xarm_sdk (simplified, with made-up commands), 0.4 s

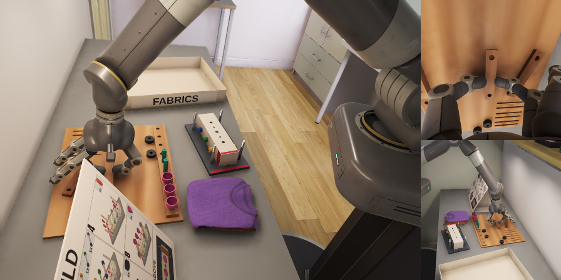R 674 104 20, 9 4 -100, 89 45 10, 14, tips 0 -20 158, 30 120 161, 0 17 160, -30 120 161. Camera 367 574 588, 10 -77 -62, -96 -23 14
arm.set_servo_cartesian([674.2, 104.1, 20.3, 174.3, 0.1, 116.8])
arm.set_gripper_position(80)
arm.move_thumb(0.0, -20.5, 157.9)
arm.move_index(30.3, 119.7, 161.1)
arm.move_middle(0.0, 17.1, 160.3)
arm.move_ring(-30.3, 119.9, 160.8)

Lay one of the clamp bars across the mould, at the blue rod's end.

arm.set_servo_cartesian([661.8, 84.6, 73.0, 174.7, -0.1, 111.7])
arm.set_gripper_position(0)
arm.move_thumb(0.0, -13.0, 154.4)
arm.move_index(30.3, 106.9, 169.5)
arm.move_middle(0.0, 5.8, 154.3)
arm.move_ring(-30.3, 107.2, 169.2)
